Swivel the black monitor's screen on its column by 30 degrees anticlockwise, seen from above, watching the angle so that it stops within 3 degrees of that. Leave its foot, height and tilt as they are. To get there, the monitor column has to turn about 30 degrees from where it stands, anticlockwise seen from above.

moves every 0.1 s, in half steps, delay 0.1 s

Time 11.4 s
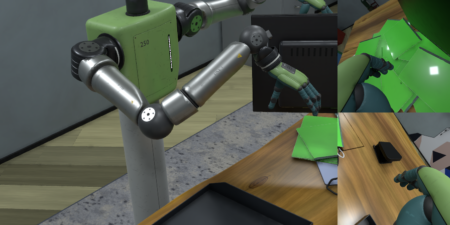C528 R569670575500600500595500469096t515488623i521606624m504606625r487607622l472604602e476667562 L612661701500600500405500530096t515512623i521394624m504394625r487393622l472396602e562657776

hold
R494500508497496499500t500506501i500494501m500494500r500494500l500496502
R484498522494488495500t500511501i500489501m500488500r500488500l500491504
R472498536489478491500t500511501i500488501m500488500r500488500
R464496547484472490500t500512500i500488500m500488500r500488500
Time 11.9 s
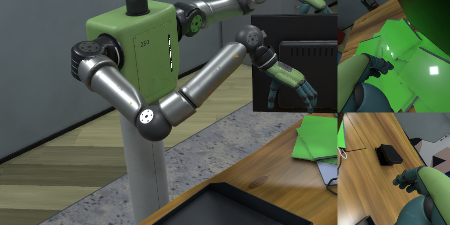C528 R567670578502600497597497475086t515496624i521596626m504598625r487598622l472598605e475668561 L612661701499600500405499530096t515512623i521394624m504394625r487393622l472396602e562657776

R461496554484470488500t500512500i500489500m500488500r500488500l501495503
R459494557484468488500t500512500i500489500m500488500r500488500l501490503
R459496557484468488500t500506500i500498500m500498500r500494500l501490502
R464494558484470488500t501520498i500491499m500495499r500495500l500491501
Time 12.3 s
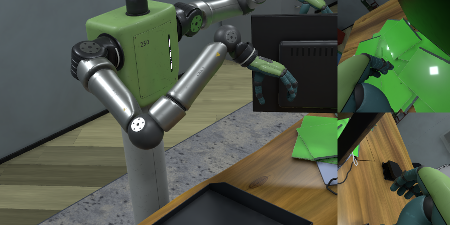C528 R559669589513598486599486499058t515510624i521583626m504583625r488583622l473588609e469672559 L612661701499600500405499530096t515512623i521394624m504394625r487393622l472396602e562657776

R462494558484470488500t500503500i500497500m500496500r500498500
R462494558484468490500t500510499i500493500m500494500r500498500
R464494560484468490500t499493500i500501500m500499500l500499500
R465494561484470488500t500495500
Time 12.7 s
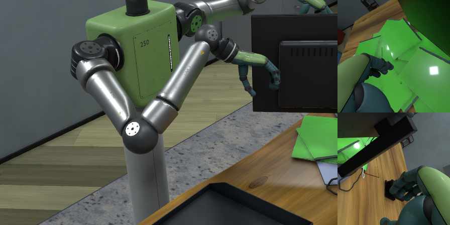C528 R551667602526594478595479524042t515521624i521577625m504579625r488580622l472582609e465674557 L612661701499600500405499530096t515512623i521394624m504394625r487393622l472396602e562657776

R465494563484470488500m500501500
R467492563484470488500
R470492564484468488500
R470492566484468488500
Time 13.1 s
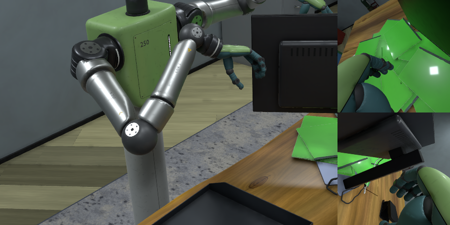C528 R544666616541587474584475548050t515515624i521579625m504580625r488580622l473582609e465675557 L612661701499600500405499530096t515512623i521394624m504394625r487393622l472396602e562657776

R471494568484470488500
R473494567484470488500
R476492570484468488500
R479494572484468490500
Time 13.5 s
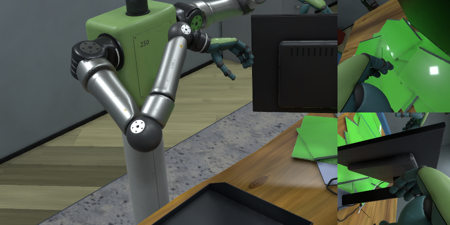C528 R538664631555580474568476570050t515515624i521579625m504580625r488580622l473582609e468674559 L612661701500600500405499530096t515512623i521394624m504394625r487393622l472396602e562657776

R481496573484468490500
R484494576484470488500
R491496578484470488500
R496500581484468488500
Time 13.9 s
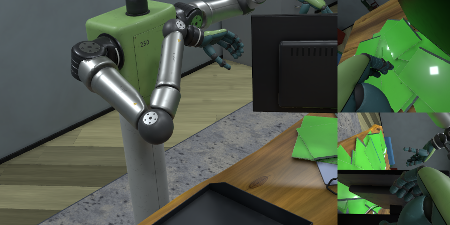C528 R535662648567571479547481586050t515515624i521579625m504580625r488580622l473582609e476671563 L612661701500600500405499530096t515512623i521394624m504394625r487393622l472396602e562657776

R502502579486470488500
R507504575486472490500
R514506563489478491500
R513506548492484494500
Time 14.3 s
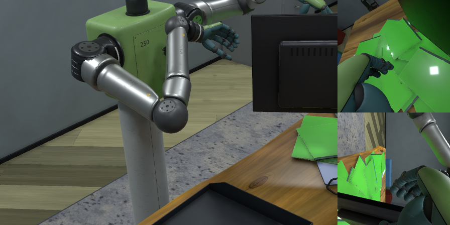C528 R536662665576563486526489596050t515515624i521579625m504580625r488580622l473582609e486668571 L612661701500600500405499530096t515512623i521394624m504394625r487393622l472396602e562656776

R508504527495490497500
R503502510
hold
R500500500
Rt500501500r500499500l500499500
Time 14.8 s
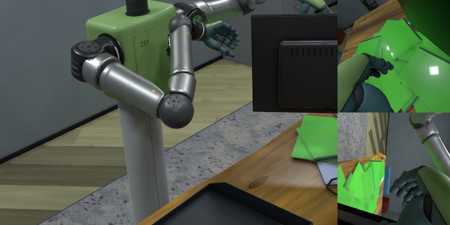C528 R538663670578561489520492598050t515515624i521579625m504580625r488580622l473582609e490667574 L612661701500600500405499530096t515512623i521394624m504394625r487393622l472396602e562657776

R516512497t500505500i500495500m500495500r500495500l500495500
R540530494l500495500
R556542491t500504500i500495500m500495500r500495500l500495500
R560546490502500499500t500504500i500495500m500495500r500495500l500495500
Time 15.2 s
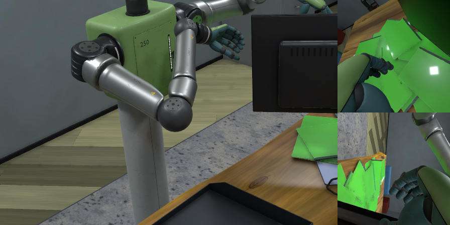C528 R544667669578562489520492598042t515519624i521575625m504575625r488576622l473577609e489669574 L612661701500600500405500530096t515512623i521394624m504394625r487393622l472396602e562657776

R557544488i500495500m500495500r500495500l500495500
R549538491t500503500i500496500m500495500r500495500l500495500
R540532494t500503500i500496500m500495500r500495500l500495500
R530524497t500503500i500496500m500495500r500495500l500495500
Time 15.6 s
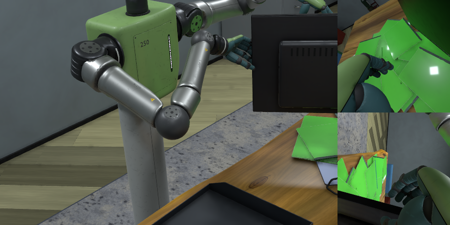C528 R556677667578562490520491598032t515522624i521569625m504569625r488569622l472571609e486675574 L612661701500600500405500530096t515512623i521394624m504394625r487393622l472396602e562657776

R518514498t500504500i500496500m500495500r500495500l500495500
Rt500504500i500495500m500495500r500495500l500495500
R500500500t500504500i500495500m500495500r500494500l500495500
Rt499504500i500495500m500495500r500494500l500495500
